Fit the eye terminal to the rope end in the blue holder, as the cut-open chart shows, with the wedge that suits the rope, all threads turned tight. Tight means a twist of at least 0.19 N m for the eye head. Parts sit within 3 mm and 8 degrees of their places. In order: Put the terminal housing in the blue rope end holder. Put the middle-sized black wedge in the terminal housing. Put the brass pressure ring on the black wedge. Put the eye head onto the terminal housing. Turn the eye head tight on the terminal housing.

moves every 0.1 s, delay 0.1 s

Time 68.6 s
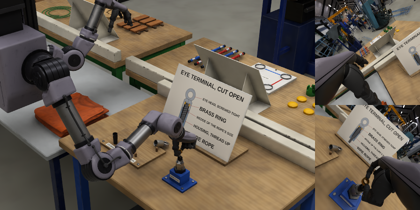C530 R527797663500600500559500581007t515530608i522559610m505544565r488541558l473539553e453757589 L460710787500600500428500431096t515512623i526395624m505394625r484394622l460398603e412723730

R501503498
hold
hold
R501502499
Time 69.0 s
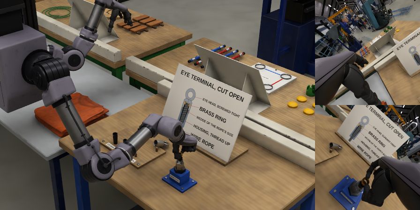C530 R527798662500600500559500581007t515530608i522559610m505544565r488541558l473539553e453757588 L460710787500600500428500431096t515512623i526395624m505394625r484394622l460398603e412723730

R502504499500500501500
R501505500
R500505500
R500506500
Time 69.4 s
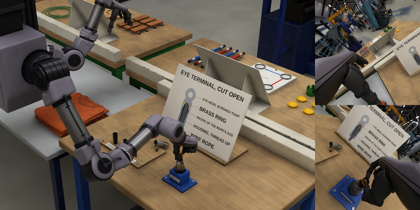C530 R528799661499600500559500581007t515529608i522559610m505544565r488541558l473539553e453757588 L460710787500600500428500431096t515512623i526395624m505394625r484394622l460398603e412723730

R500505500t502503499r500501500l500501500
R500502501i500497499m500500501
R500502500r500500501l500500501
Rt501504499i500497498
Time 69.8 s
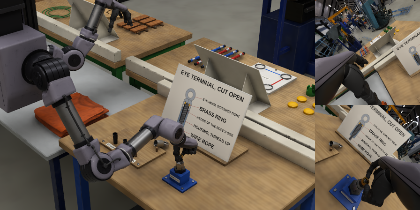C530 R528801661499600500559501581007t516529608i522559610m505544565r488542558l472540553e453757589 L460710787500600500428500431096t515512623i526395624m505394625r484394622l460398603e412723730

hold
Ri500497499m500500499r500500499l500500499
Rt501501503i500501504m500501500
Rt500491512i501516515m500500502r500500501l500501500
Rt499474517i503535516m500500506r500499504l500500502
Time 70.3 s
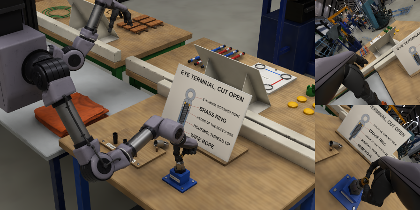C530 R528801661499600500559500581008t516529608i522560613m505544565r488542558l473539552e453757589 L460710787500600500428500431096t515512623i526395624m505394625r484394622l460398603e412723730

Rt497465514i503538509m500499508r500498506l500499504
R496510499500500501500t499465508i503528500r500499506l500499505
Rt500481499r500500504l500499504
Rm500500501l500499503
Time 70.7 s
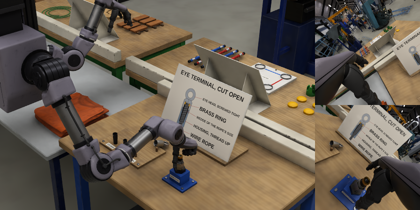C530 R528802661499600500559501581065t515494624i526603625m505543574r489540565l473538557e453758589 L459710787500600500428500431096t515512623i526395624m505394625r484394622l460398603e412723730

Rt500496499r500500501
R500498500t501504501i500498501
R500492500t500509501i499495501
R500486500t500512501i499492501
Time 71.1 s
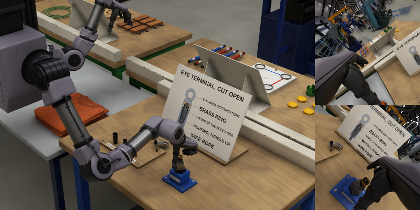C530 R528801661499600500559500581068t515490624i526604625m505543574r489540566l473537559e453757589 L460710787500600500428500431096t515512623i526395624m505394625r484394622l460398603e412723730

R500481501500499500500t500511500i499491500
R499480504500498500500i499491500
R497483515500495500500i499490500
R494488526499492501500t500501498i500495500
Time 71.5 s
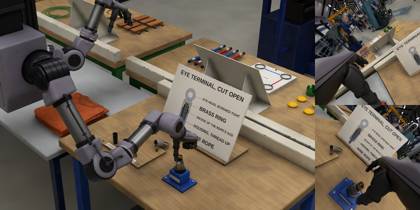C530 R527793663500600500557500582048t515504625i525591626m505543574r489540566l473537559e455755587 L460710787500600500428500431096t515512623i526395624m505394625r484394622l460398603e412723730

R492494538499488501500t500502500i500496500
R490498544498484500500t500503500
R489502546498482500500t500509500i499492500m500500499r500500499l500500499
R489504544498482500500t499500500i500499500m500500501r500500501l500500501
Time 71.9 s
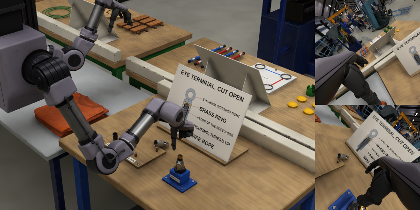C530 R524791679499600498540502592043t515506624i524586626m505543574r489540566l473537559e456761604 L460710787500600500428500431096t515512623i526395624m505394625r484394622l460398603e412723730

R490506543498482500500t500505500i500495500m500500499r500500499l500500499
R490508542498481500500t500498500i500503500m500500501r500500501l500500501
R490509542498481500500
R491510540498482500500t500497500
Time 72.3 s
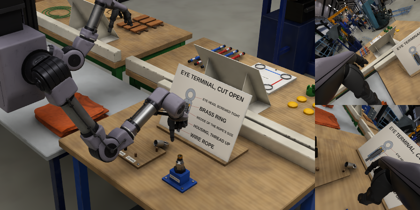C530 R519794696500600495514505599039t515509624i524583626m505543574r489540566l473537559e455764628 L460710787500600500428500431096t515512623i526395624m505394625r484394622l460398603e412723730

R490513541499481500500
R490516541499481499500
R490520540498482499500
R490524539498483499500
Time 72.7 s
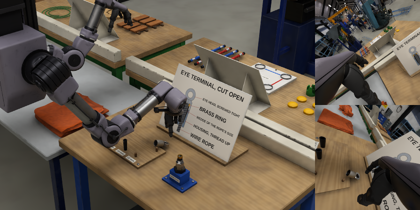C530 R515800713502600493487507599042t515507624i524585626m505543575r489540567l473537560e454761647 L460710787500600500428500431096t515512623i526395624m505394625r484394622l460398603e412723730

R492527532499485499500
R495527522500488499500
R497524513500492499500
R499517506500496499500
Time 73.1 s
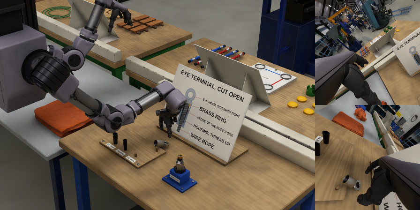C530 R512811725504600492467509594042t515507624i524585626m505543575r489540567l473537560e456754661 L460710787500600500428500431096t515512623i526395624m505394625r484394622l460398603e412723730

R500509501
hold
R500500500500500500500
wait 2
R500507499501499501500t500501500i500499500
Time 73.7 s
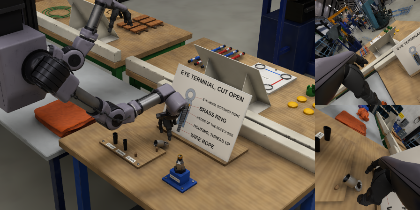C530 R512815726504600492465509593042t515507624i524585626m505543575r489540567l473537560e457752663 L460710787500600500428500431096t515512623i526395624m505394625r484394622l460398603e412723730

R500516499502499501500t500505500i500496500
R500523499502499501500
R500526500i500496500
R500523500t500503500i500495500
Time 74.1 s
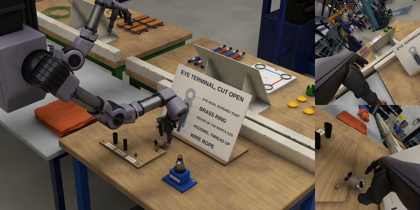C530 R512820726503600494464507593037t515511624i524582626m505543575r489540567l473537560e459750663 L460710787500600500428500431096t515512623i526395624m505394625r484394622l460398603e412723730

R500517500i500495500
R500510499t500502500i500495500
Rt500503500i500494500
Rt500504500
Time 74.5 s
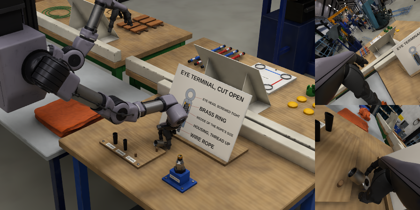C530 R512827726503600494464506593031t515514624i523576626m505543575r489540567l473537560e461747666 L460710787500600500428500431096t515512623i526395624m505394625r484394622l460398603e412723730

Rt500504500i500494500
Rt500504500i500494500
Rt500504500i500494500
Rt500504500i500493500
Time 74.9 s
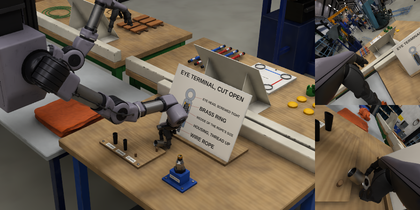C530 R512827726503600495464506593024t515518624i523571626m505543575r489540567l473537560e461747666 L460710787500600500428500431096t515512623i526395624m505394625r484394622l460398603e412723730

Rt500504500i500493500
Rt500501500i500498499
Rt500504499i499493498m500500499r500500499l500500499
Rt500509498i499489497m500500497r500500497l500500497
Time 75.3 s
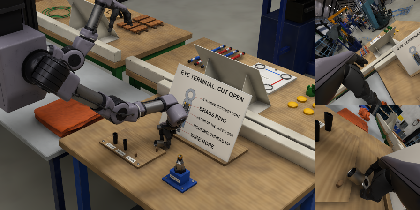C530 R512827726503600495464506593021t515521625i522569627m505543575r489540567l473537560e461747666 L460710787500600500428500431096t515512623i526395624m505394625r484394622l460398603e412723730

Rt501510498i499488497
R500500498m500500497r500500497l500500497
R500498499m500500497r500500497l500500498
R500494499m500500497r500500497l500500498
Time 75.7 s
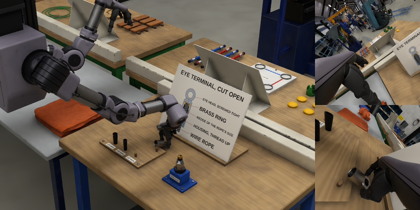C530 R512828726503600495464506593019t515522624i522568626m505543572r489540563l473537557e461747666 L460710787500600500428500431096t515512623i526395624m505394625r484394622l460398603e412723730

R500490500m500500497r500500497l500500498
R500489500
R500488500m500500497r500501497l500501498
R499486500
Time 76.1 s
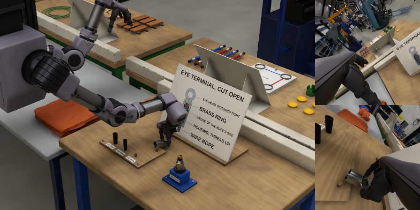C530 R512824726503600494464507593019t515522624i522567626m505544568r489540560l473537554e460749664 L460710787500600500428500431096t515512623i526395624m505394625r484394622l460398603e412723730

R498484500m500500497r500501498l500501498
R498484499
R498483498m500501498r500501498l500501498
R499480498501501499500
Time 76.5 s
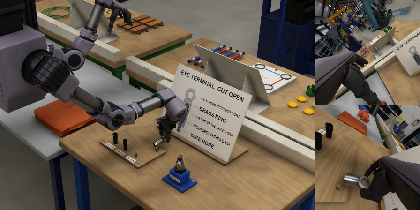C530 R511818726503600494464506593019t515522624i522567626m505544565r488541557l473539552e457752662 L460710787500600500428500431096t515512623i526395624m505394625r484394622l460398603e412723730

R499476497502502498500
R501470492503504495500
R503463484504507492500
R504461475506510490500
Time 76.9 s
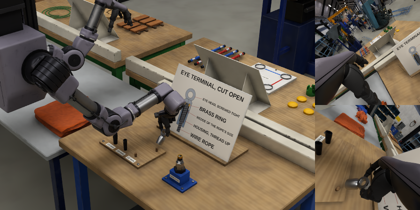C530 R511808724507600497467505594020t515522624i522567626m505545563r488542556l472539551e453757658 L460710787500600500428500431096t515512623i526395624m505394625r484394622l460398603e412723730

R504463468507511488500
R505467464506511487500
R506472463505511487500
R507477463505511487500
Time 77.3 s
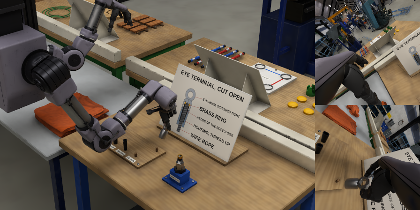C530 R514793712524597504482501598020t515522624i522567626m505545563r488542556l472539551e446766643 L460710787500600500428500431096t515512623i526395624m505394625r484394622l460398603e412723730

R507480462505511486500
R507483461504511486500
R507485460503512485500
R507487458502512485500
